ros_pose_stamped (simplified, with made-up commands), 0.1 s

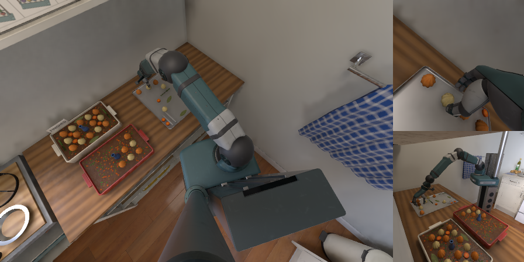R 707 334 56, 0 2 -100, 91 42 1, 46, tips 15 17 125, 21 77 126, 4 77 126. Base. Camera -6 159 790, 35 -9 -93, -25 -97 0
pose: {position: {x: 0.7068, y: 0.3342, z: 0.0564}, orientation: {x: -0.539, y: -0.842, z: -0.009, w: 0.005}}
gripper: {position: 0.0455}
thumb: {thumb_x: 0.0146, thumb_y: 0.0165, thumb_z: 0.1246}
index: {index_x: 0.0207, index_y: 0.0769, index_z: 0.1258}
middle: {middle_x: 0.0043, middle_y: 0.0771, middle_z: 0.1260}
base: {forward: 0.0000, left: 0.0000, turn_left: 0.000}

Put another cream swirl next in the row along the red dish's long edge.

pose: {position: {x: 0.7069, y: 0.3343, z: 0.0352}, orientation: {x: -0.539, y: -0.842, z: -0.010, w: 0.004}}
gripper: {position: 0.0453}
thumb: {thumb_x: 0.0147, thumb_y: 0.0163, thumb_z: 0.1246}
index: {index_x: 0.0206, index_y: 0.0771, index_z: 0.1258}
middle: {middle_x: 0.0043, middle_y: 0.0768, middle_z: 0.1259}
base: {forward: 0.0000, left: 0.0000, turn_left: 0.001}
